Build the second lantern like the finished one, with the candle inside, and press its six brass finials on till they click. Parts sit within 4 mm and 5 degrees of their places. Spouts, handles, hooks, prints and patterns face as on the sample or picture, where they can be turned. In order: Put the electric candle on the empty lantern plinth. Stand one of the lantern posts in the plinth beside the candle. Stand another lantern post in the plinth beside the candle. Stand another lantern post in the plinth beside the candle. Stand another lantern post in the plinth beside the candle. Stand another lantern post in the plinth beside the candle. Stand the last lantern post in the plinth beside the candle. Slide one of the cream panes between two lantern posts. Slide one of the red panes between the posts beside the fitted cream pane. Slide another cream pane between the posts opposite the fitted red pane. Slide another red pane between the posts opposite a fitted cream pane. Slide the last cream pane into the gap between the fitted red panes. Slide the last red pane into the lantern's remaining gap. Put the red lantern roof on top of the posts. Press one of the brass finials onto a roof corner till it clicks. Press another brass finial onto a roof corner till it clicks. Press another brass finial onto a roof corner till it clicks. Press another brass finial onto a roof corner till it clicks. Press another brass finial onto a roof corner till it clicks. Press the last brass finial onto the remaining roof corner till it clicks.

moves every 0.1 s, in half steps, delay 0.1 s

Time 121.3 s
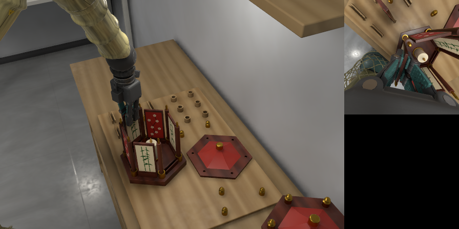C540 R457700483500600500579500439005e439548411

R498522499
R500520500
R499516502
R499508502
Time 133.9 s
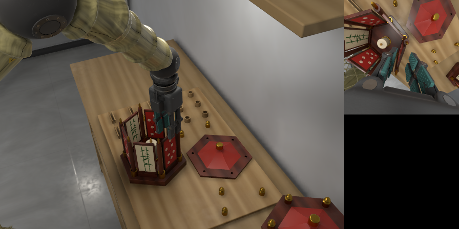C540 R490685460501600500582500443044e450552374

R547444519499466502500
R549456520499464502500
R547470519500466500500
R547482519501466498500
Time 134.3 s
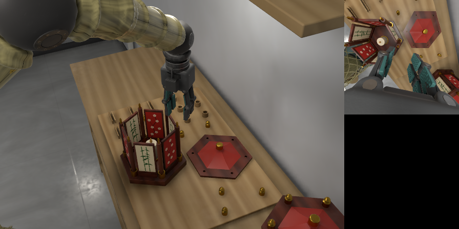C540 R500673464500600500594500466044e453556371

R547500519498464499500
R549520520498464499500e532546512
R548542522500464500500
R548562517501466498500
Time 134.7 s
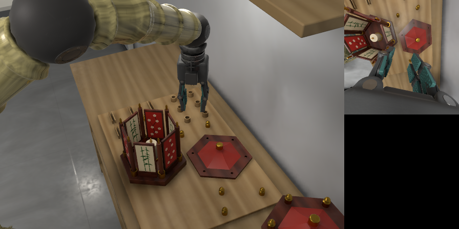C540 R510675469500600499600500492044e460565375

R547576519501466498500
R546586521501464498500
R546590521501464498500e538576530
R547590519501466498500e536578529
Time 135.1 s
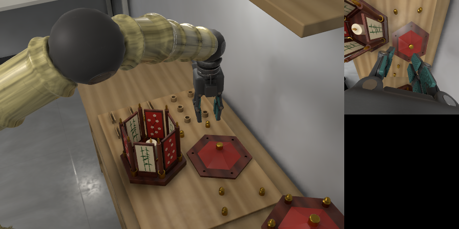C540 R521691473500600500598500519044e468580382

R540582515501470498500
R528570512501480498500
R514552508501488498500
R503532502
